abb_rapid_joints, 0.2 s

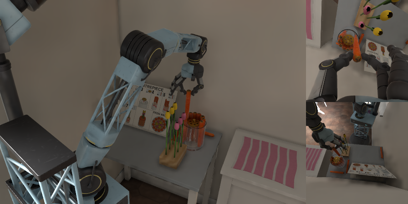R joints 23 25 33 86 -9 69 -116, 759 29 1119, 6 10 -99, -57 82 4, 19, tips 0 -22 176, 30 95 176, 0 21 178, -30 94 176. Torso joints 414. Base. Camera -316 -678 1806, 64 57 -51, 68 -74 2
MoveAbsJ [23.0,25.3,32.5,85.9,-8.8,68.5,-115.5], vmax, fine, tool0;
g_MoveTo 19.3;
Set_thumb [0.0,-22.0,175.9];
Set_index [30.3,94.9,176.2];
Set_middle [0.0,20.6,178.5];
Set_ring [-30.3,94.4,175.9];
Set_torso [414.3];
Set_base [0.0,0.0,0.0];

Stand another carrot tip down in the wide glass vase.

MoveAbsJ [23.2,25.9,32.7,87.5,-9.4,66.3,-115.1], vmax, fine, tool0;
g_MoveTo 4.5;
Set_thumb [0.0,-7.4,170.2];
Set_index [30.3,94.8,176.3];
Set_middle [0.0,-2.1,168.8];
Set_ring [-30.3,94.5,175.8];
